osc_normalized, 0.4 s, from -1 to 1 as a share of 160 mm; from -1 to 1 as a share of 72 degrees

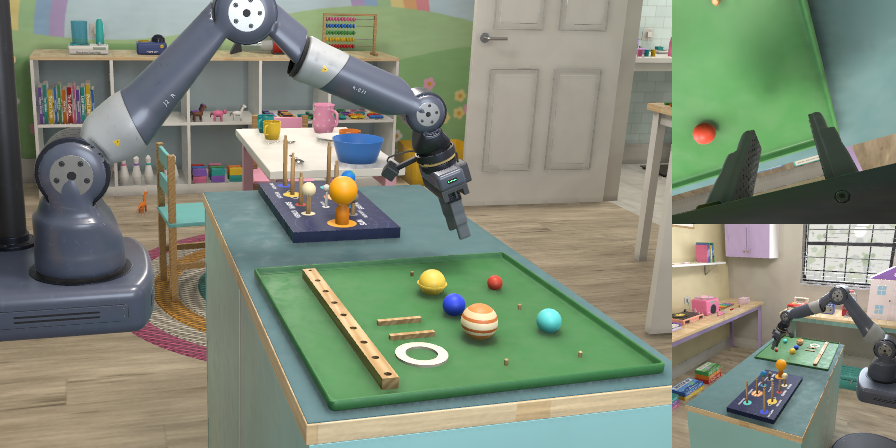R 706 -50 86, 36 -2 -93, 5 100 0, 44. Base. Camera 104 -1400 523, 26 92 -29, 97 -26 3

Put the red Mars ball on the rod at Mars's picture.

[0.122, -0.494, -0.104, 0.010, 0.045, -0.123, 0.21, 0.000, 0.000, 0.000]
